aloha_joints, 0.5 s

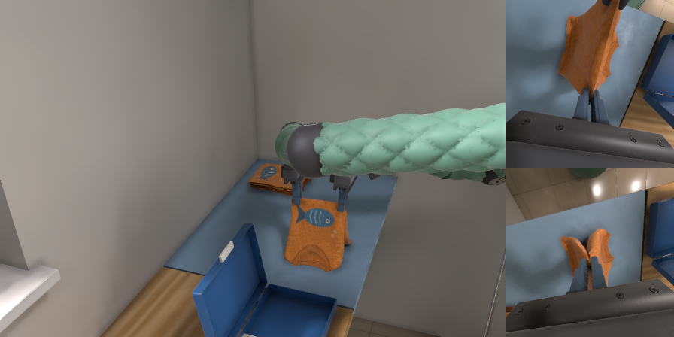R joints 0 34 -12 123 37 -104 37, 564 -315 183, 10 9 -99, 14 98 11, 8. L joints 77 -11 -108 64 -94 78 -110, 702 -336 182, -7 11 -99, 14 98 10, 7. Torso joints 946. Base. Camera 448 1051 1008, 25 -86 -45, -97 -25 -5
[1.337, -0.201, -1.882, 1.116, -1.632, 1.354, -1.919, 0.06, -0.002, 0.591, -0.201, 2.154, 0.653, -1.808, 0.651, 0.07, 0.946, 0.000, 0.000, 0.000]

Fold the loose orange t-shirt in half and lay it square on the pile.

[1.379, -0.200, -1.862, 1.115, -1.605, 1.408, -1.876, 0.07, 0.079, 0.709, -0.262, 2.166, 0.800, -1.774, 0.702, 0.07, 0.946, 0.000, 0.000, 0.000]
